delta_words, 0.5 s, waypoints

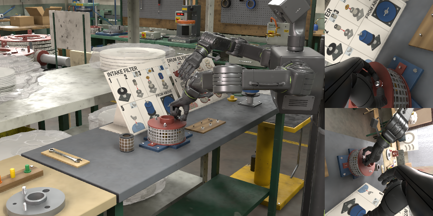R 108 382 1815, -52 84 15, -27 0 -96, 72, tips 13 -3 104, 18 82 105, 4 81 105, -11 82 102, -23 82 89. L 73 531 1632, -12 98 -14, 63 -3 -78, 6, tips 13 -27 90, 15 -54 91, 6 -36 57, -8 -34 51, -18 -34 46. Base. Camera 614, 0 28 96, 100 -1 0

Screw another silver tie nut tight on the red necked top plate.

R right 0 close 1t500499500i500500499m500501500r500499500l500500500 L left 2 up 2 away 2 tipaway 1 cw 5 tipleft 1 close 6t504479489i504518491m500500501r500500501l501500501 B500500500
